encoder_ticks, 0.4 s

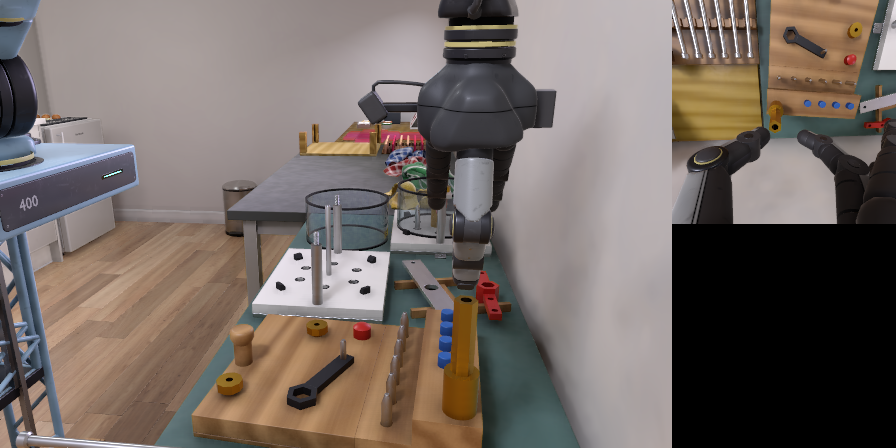R joints 21 37 8 89 -2 55 -103, 765 -191 231, 0 5 -100, 1 100 5, 36, tips 0 -31 176, 30 125 157, 0 28 178, -30 125 157. Torso joints 528. Camera 731 -689 406, -18 94 -29, 98 18 -1
2292,2471,2135,3057,2023,2676,874,36,0,-31,176,30,125,157,0,28,178,-30,125,157,528

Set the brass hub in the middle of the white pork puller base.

2298,2487,2134,3050,2020,2666,868,36,0,-31,176,30,125,157,0,29,179,-30,125,157,528
